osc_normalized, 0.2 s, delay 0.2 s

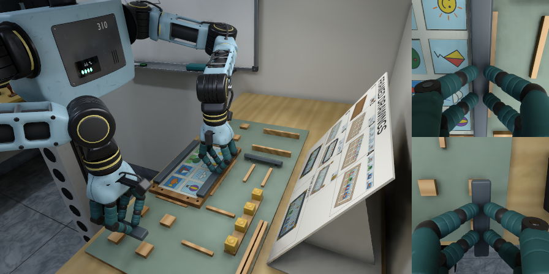R 371 -255 96, 0 0 -100, 0 -100 0, 4, tips 19 -9 130, 19 12 131, -19 12 131, -19 -9 130. L 433 36 48, 0 0 -100, 100 0 0, 4, tips 19 11 131, 19 -10 131, -19 -10 132, -19 11 131. Base. Camera 720 -497 492, -44 74 -50, 88 47 -9

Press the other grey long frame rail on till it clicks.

[0.004, 0.282, -0.040, 0.000, 0.000, 0.000, 1.00, 0.000, 0.000, 0.000, 0.000, 0.000, 0.000, 0.000, 0.000, 0.000, 0.000, 0.000, 0.000, 0.006, 0.014, 0.057, -0.014, 0.002, 0.028, 0.80, 0.000, 0.006, -0.001, 0.000, -0.007, -0.001, 0.000, -0.014, 0.003, 0.000, 0.006, -0.001, 0.000, 0.000, 0.000]
